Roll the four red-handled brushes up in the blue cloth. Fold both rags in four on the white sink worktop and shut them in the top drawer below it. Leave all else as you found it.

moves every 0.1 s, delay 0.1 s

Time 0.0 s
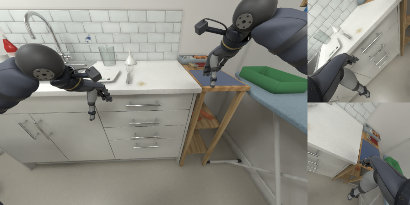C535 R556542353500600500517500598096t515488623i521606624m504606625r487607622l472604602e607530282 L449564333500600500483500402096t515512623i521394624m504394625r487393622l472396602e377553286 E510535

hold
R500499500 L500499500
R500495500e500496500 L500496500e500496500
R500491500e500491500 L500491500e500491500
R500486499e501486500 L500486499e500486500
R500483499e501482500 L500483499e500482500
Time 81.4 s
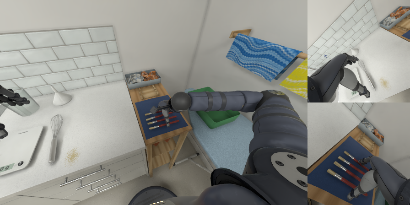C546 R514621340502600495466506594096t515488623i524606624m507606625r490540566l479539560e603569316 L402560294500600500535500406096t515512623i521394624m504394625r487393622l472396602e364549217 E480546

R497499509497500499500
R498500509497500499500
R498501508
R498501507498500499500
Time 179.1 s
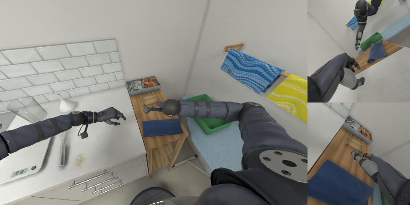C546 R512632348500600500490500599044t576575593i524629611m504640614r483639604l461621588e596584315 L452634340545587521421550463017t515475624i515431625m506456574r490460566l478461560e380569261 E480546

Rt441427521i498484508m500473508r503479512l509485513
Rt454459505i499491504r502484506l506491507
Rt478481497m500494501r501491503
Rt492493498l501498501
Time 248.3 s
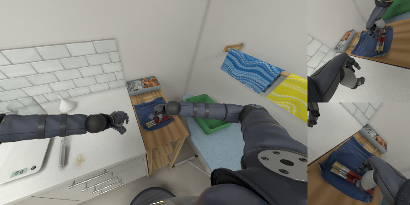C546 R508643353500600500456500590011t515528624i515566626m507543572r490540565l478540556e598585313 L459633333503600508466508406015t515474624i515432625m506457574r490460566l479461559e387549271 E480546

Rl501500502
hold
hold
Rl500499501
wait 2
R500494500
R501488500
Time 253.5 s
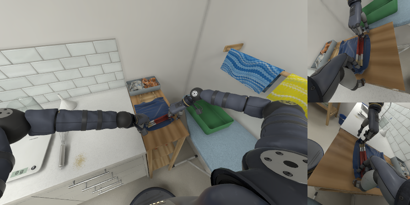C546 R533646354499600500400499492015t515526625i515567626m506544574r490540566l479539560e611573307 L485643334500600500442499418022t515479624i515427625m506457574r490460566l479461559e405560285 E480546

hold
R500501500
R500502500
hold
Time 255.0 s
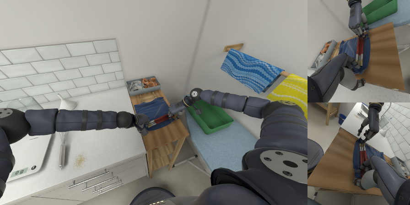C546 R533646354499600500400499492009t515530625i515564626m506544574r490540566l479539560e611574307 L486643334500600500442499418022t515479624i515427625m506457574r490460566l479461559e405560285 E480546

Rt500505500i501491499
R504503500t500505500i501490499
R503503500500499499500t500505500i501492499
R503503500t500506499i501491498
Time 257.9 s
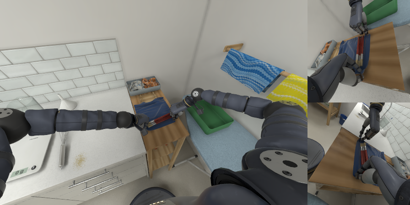C546 R535646354500600500400500491000t511545624i517551626m506545563r490543556l478542551e611573307 L485643334500600500442499418000t515465624i516443626m506457574r490460566l479461559e405560285 E480546

Lt500496500i501506499
Lt500496500i501506499
Lt500495500i501506498
Lt500493500
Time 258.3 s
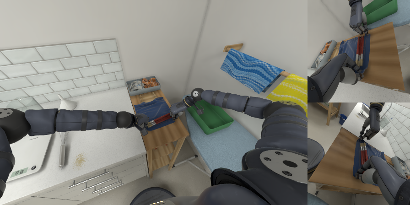C546 R535646354500600500400500491000t511545624i517551626m506545563r490543556l478542551e611573307 L486643334500600500442499418000t515462625i517447626m506457574r490460566l479461559e405560285 E480546

Li500503499
Lt501484494i502514495m500500498r500500499l500500499
Lt503472487i505528487m500500497r500500497l500500497
Lt505463479i508537479m500500497
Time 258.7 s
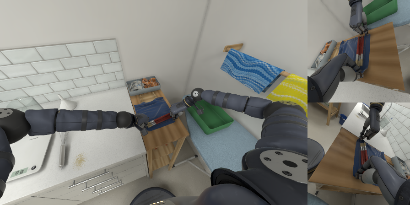C546 R535646354500600500400500491000t511545624i517551626m506545563r490543556l478542551e611573307 L485643334500600500442499418000t515460626i516447626m506457574r490460566l479461559e405560285 E480546

Lm500500497r500500497l501500497
Lm500500497r500500497
Lm500500497r500500497l501499498
Lm500500497r500500497l500500498
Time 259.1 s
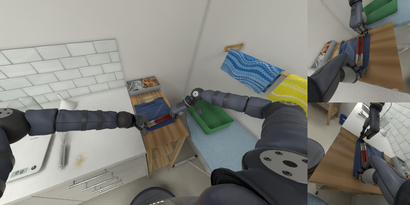C546 R535646354500600500400500491000t511545624i517551626m506545563r490543556l478542551e611573307 L485643334500600500442499418000t514460625i517449626m506456569r490460561l479461555e405560285 E480546

Lm500500497r500500497l500500498
Lm500500497l500500498
Lm500500497r500499498l500499498
hold
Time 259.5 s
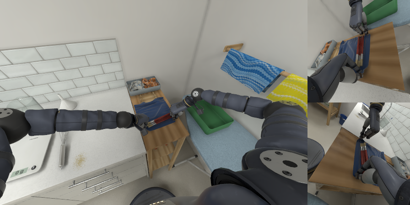C546 R535646354500600500400500491000t511545624i517551626m506545563r490543556l478542551e611573307 L485643334500600500442499418000t514460625i517449626m506456566r491460559l479460553e405559285 E480546

Lm500499498r499499498l500499499
Lr499499499l500499499
hold
Lr500498499
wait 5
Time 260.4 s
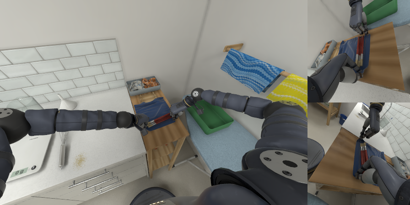C546 R535646354500600500400500491000t511545624i517551626m506545563r490543556l478542551e611573307 L485643334500600500442499418000t514460625i517449626m506455563r490457556l478459551e405560285 E480546

hold
hold
R502501498500501500500 L500501497
R504500495500503500500 L500502494500499499500
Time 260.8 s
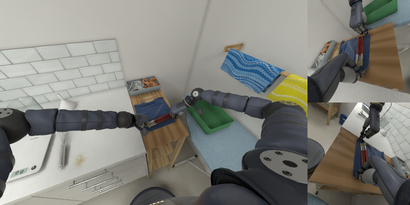C546 R535646354500600500400500491000t511545624i517551626m506545563r490543556l478542551e611573307 L485643334500600500442499418000t514460625i517449626m506455563r490457556l478459551e405560285 E480546

R505499493500503500500 L500502492
R505498492500503500500 L500501491501499500500
R506498490500504500500 L501501490
R505498489500504500500 L501502488500499500500
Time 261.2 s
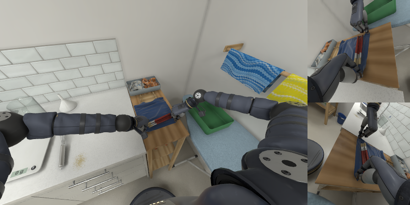C546 R537646351500600500400500496000t510545624i517551625m506546563r490543556l478542551e614572304 L486644331500600500443500418000t514460625i517449626m506455563r490457556l478459551e403562284 E480546

R505499489500504499500 L502502487500498500500
R505499488500505500500 L503502487500498500500
R505500487500505500500 L504501487
R505500486500505500500 L504500487500498500500
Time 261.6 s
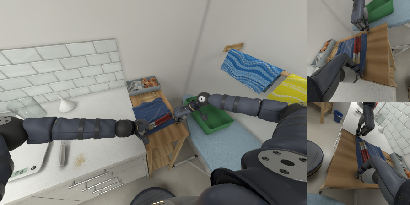C546 R540645346500600500400500503000t510546624i517551625m506546563r490543556l478542551e618569300 L487645325500600500445500416000t514460625i517449626m506455563r490457556l478459551e402565282 E480546

R505500486500505500500t506510496i502488496m500499502r500499502l501499501 L505500487500498500500
R505500487500505500500t505509496m500499503r500499503l501499502 L504501487500498500500e501503500
R504500488500505500500t504507496i502491496m500500499r500501499l500500499 L504501487
R504500489500504500500t502500499i500502500m500500501r500500501l500500501 L503501488500499500500
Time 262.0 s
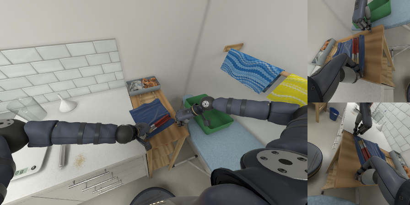C546 R542646339500600500401500511000t513541625i518549625m506545565r490542558l478541552e622565294 L489645319500600501448501415000t514460625i517449626m506455563r490457556l478459551e402567282 E480546

R503500490500504500500t501500499m500499504r500499504l501499503 L503500490
R503500490500503500500m500499507r500498506l501498505 L503500491500498500500
R503500491500503500500t501503499m500499506r500499505l501498505 L503500492
R503500492500503500500t501504499i500501500m500500504r500499503 L502501492
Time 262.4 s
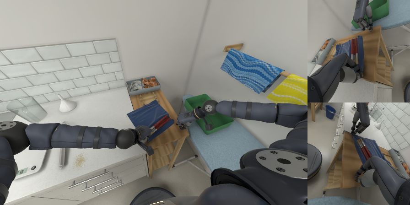C546 R543646336500600500401500516000t513539625i518550625m506544570r490541562l479540556e624563292 L490645315500600500449501414000t514460625i517449626m506455563r490457556l478459551e402569282 E480546

Rt501505499r500500502l500500502
Rm500500501
Rt501504499 L500500500
Rt501503499i500502501m500500501
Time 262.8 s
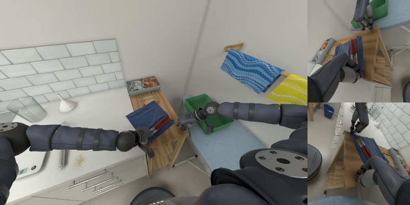C546 R544646334500600500402500518000t513539625i518550625m506543572r490541565l479539559e625562291 L490645314500600500449501414000t514460625i517449626m506455563r490457556l478459551e402570281 E480546

Rr500500501
Rt501504499i500501500
R500499500t501506498i501497499m500500499r500500499
R499495501500496500500t501501499i500502500m500500499r500500499
R498491503500492500500t501489500i499515502m500500501r500500501
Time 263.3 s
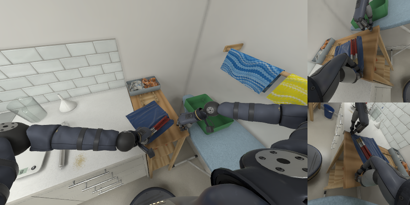C546 R544646334500600500402500518000t513540624i518550625m506544573r490541565l479539559e625562291 L491645314500600500449501414000t514460625i517449626m506455563r490457556l478459551e402570281 E480546

R496488504500490500500t501481500i498521501l500500501
R495488504500490500500t500483500i497525501 L501500501
R494490505500488500500i498514498
R492493507500487500500t501497500i499505499
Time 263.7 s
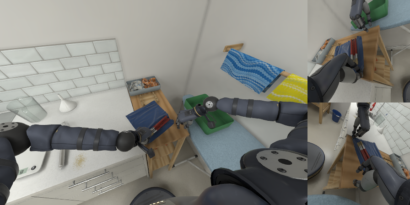C546 R542641336500600500400500503020t514522624i516572627m506544574r490541566l478539559e623563293 L491645314500600500449501414000t514460625i517449626m506455563r490457556l478459551e402570282 E480546

R489496509500486500500t501499500i500499499 L501500501
R486498509500485500500
R485499509500484500500 L501500501
R485499510500484500500t500501500i499499499
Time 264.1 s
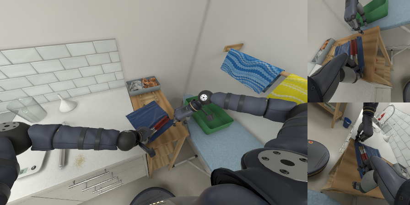C546 R538639339500600500401500484023t515521624i516573626m506544574r490541566l478539560e619567298 L491645314500600500449501414000t514460625i517449626m506455563r490457556l478459551e403570282 E480546

R486499510500484500500e481509521 L501500501
R486499509500484500500
R488501509500486500500 L501500500
R490504507500488500500 L501500500
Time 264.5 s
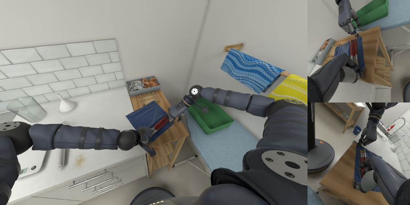C546 R532639343500600500408500460021t515521624i515572625m506544574r490541566l478539560e611572307 L492645315500600500449501414000t514460625i517449626m506455563r490457556l478459551e403570282 E480546

R494508505500493500500
R497512503 L501499501
R499514502
R499513502 L501500500
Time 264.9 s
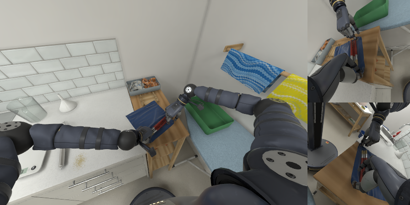C546 R529642346500600500413500450021t515521624i515572625m506544574r490541566l478539560e606575311 L492645315500600500449500414000t514460625i517449626m506455563r490457556l478459551e403570282 E480546

R499508502 L501500500
hold
hold
R500500499
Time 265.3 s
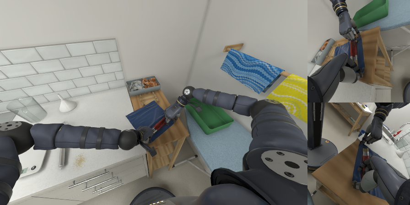C546 R529646347500600500413500450021t515521624i515572625m506544574r490541566l478539560e604577312 L492645315500600500449501414000t514460625i517449626m506455563r490457556l478459551e404570282 E480546

hold
R500501500
R500502500
hold
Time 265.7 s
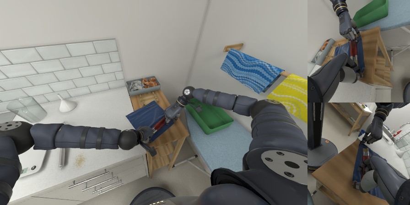C546 R529646347500600500413500450021t515521624i515572625m506544574r490541566l478539560e604577312 L492645315500600500449501414000t514460625i517449626m506455563r490457556l478459551e404570282 E480546

R500501500
R500502500t500503500i500498500
Rt501509499i501492499m500500498r500500498l501500498
Rt502515497i502487497m500500497r500500497
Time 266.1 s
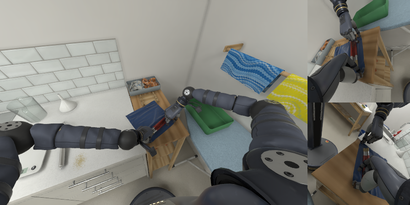C546 R529646347500600500413500450020t515522624i515571625m506544574r490541566l478539560e604577312 L492645315500600500449501414000t514460625i517449626m506455563r490457556l478459551e404570282 E480546

R500502499t501512498i501490498m500500497r500500497l501500497
Rt500504499i500497500m500500497r500500497
Rt499498501i499502502m500500497r500500497l501500498
Ri499503501m500500497r500500497l500500498
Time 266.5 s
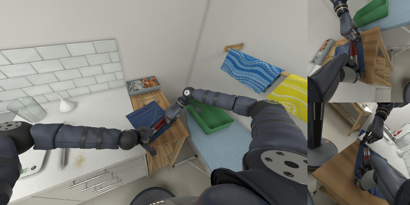C546 R529647346500600500413500450003t516534622i516560623m506544570r490541562l479539556e604577312 L492645315500600500449501414000t514460625i517449626m506455563r490457556l478459551e404570282 E480546

Ri499503501m500500497
Rt500500501i500500501m500500499r500501499l500501499
Rt501510497i502490497m500500501r500501500l500501500
R500502500t502523492i503479492m500501500r500501500l500501500
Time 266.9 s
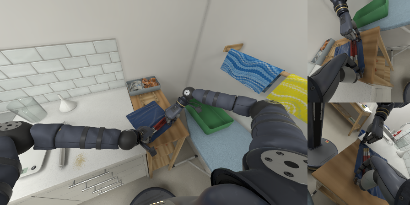C546 R529647346500600500413500450001t516535623i517559624m507543567r490541560l479540554e604577312 L492645315500600500449501414000t514460625i517449626m506455563r490457556l478459551e404570283 E480546

Rt503529487i505473487m500501498r500501498l500501499
Rt503524489l500501498
R499502500t503524488m500500497r500501497
Rt503525488i505476488l500501498
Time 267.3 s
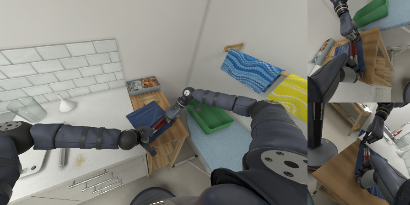C546 R529647346500600500413500450000t516541622i517554623m507545565r490542558l478541553e604577312 L492645315500600500449501414000t514460625i517449626m506455563r490457556l478459551e404570283 E480546

hold
Rt503526487i505475487m500501499r499501499
Rt503527487
R499502500i505475486
Ri505474486
hold
Rt503527486r500500499
R499501499t503528486
R499502499
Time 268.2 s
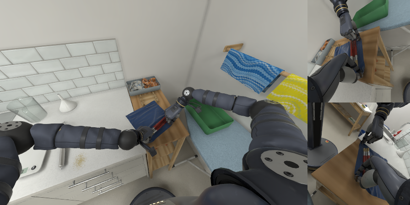C546 R528647346500600500413500450000t516540622i517554623m507545563r490543556l478542551e604577312 L492645315500600500449501414000t514460625i517449626m506455563r490457556l478459551e404570283 E480546

R499502500
Ri505473485
hold
R499502499
hold
R499502500
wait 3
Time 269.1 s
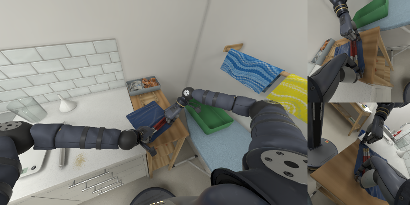C546 R528647346500600500413500450000t516540622i517554623m507545563r490543556l478542551e604578312 L492645315500600500449501414000t514460625i517449626m506455563r490457556l478459551e404570283 E480546

hold
R500499499
R500497498
R500496499t503529486
R500495499
R500495498
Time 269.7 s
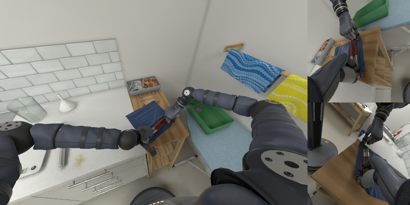C546 R528646346500600500413500450000t516541623i517554624m507545563r490543556l478542551e605577311 L492645315500600500449501414000t514460625i517449626m506455563r490457556l478459551e404570282 E480546

R500495498
Rt504529485i506472484
hold
hold
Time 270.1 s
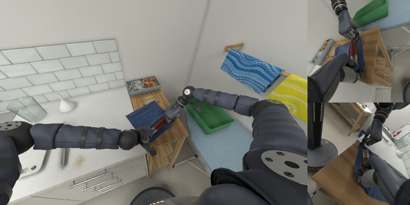C546 R528644345500600500413500450000t516541623i516554624m507545563r490543556l478542551e605576311 L492645315500600500449501414000t514460625i517449626m506455563r490457556l478459551e404570282 E480546

R501500499t504529485
R502500497500502500500 L499500499
R503500495500503500500
R504500493500504500500 L499500499500501500500
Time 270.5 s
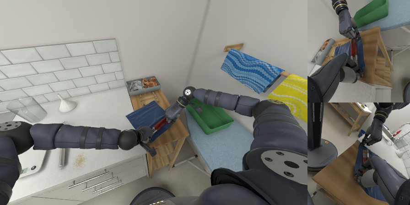C546 R529644344500600500412500452000t516541623i516554624m507545563r490543556l478542551e606576311 L492645315500600500449501414000t514460625i517449626m506455563r490457556l478459551e404570282 E480546

R504500492500505500500 L499500499
R504501491500506500500 L498500499500501500500
R504501490500507500500 L498500499500502500500
R505501489500507500500 L498500498
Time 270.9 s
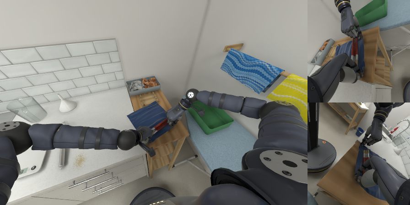C546 R530645341500600500409500459000t516541623i516554624m507545563r490543556l478542551e609575308 L491645315500600500448501415000t514460625i517449626m506455563r490457556l478459551e403570282 E480546

R506501489500507500500 L498500498500502500500
R506501488500507500500 L498500498
R504500488500507500500 L498500499500502500500
R504500488500507500500 L498500499
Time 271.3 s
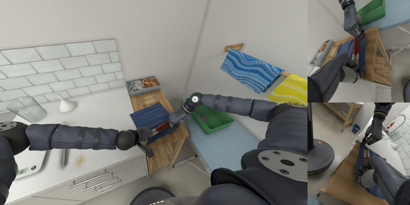C546 R533645336500600500405500469000t516541623i516554624m507545563r490543556l478542551e614572303 L491645314500600500446501416000t514460625i517449626m506455563r490457556l478459551e402569281 E480546

R504501489500507500500 L498500499499501500500
R503500490500506500500 L498500498499502500500
R503500491500505500500
R503500492500505500500
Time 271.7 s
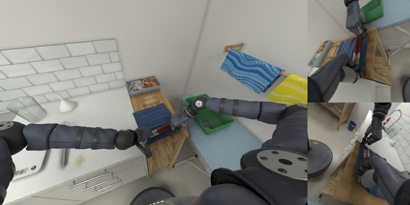C546 R534645331500600500402500479000t516541623i516554624m507545563r490543556l478542551e619569299 L490645314500600499443500417000t514460625i517449626m506455563r490457556l478459551e401568281 E480546

R502500493499504500500 L499499500500501500500
hold
hold
R500500500
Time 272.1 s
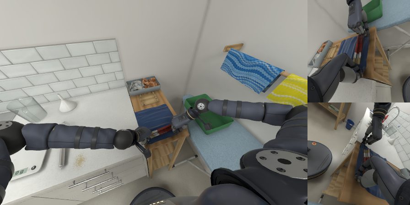C546 R535645329500600499402500483000t515541623i516554624m507545563r490543556l478542551e620568297 L490645314500600499443500418000t514460625i517449626m506455563r490457556l478459551e400568281 E480546

hold
R500499500
R500498501 L499498500
R499496502501501500500 L499496502
R498495503 L499495503501500501500
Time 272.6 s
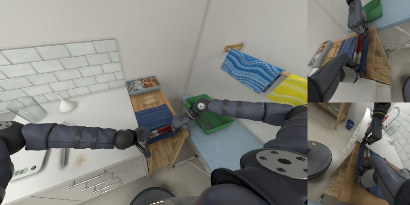C546 R535645329500600499402500482000t515541623i516554624m507545563r490543556l478542551e620568297 L489645314500600499443500418000t514460625i517449626m506455563r490457556l478459551e400568281 E480546

R498495504 L499495503
R499495504 L499494502
R499494503 L499494503
R499494503 L498494504
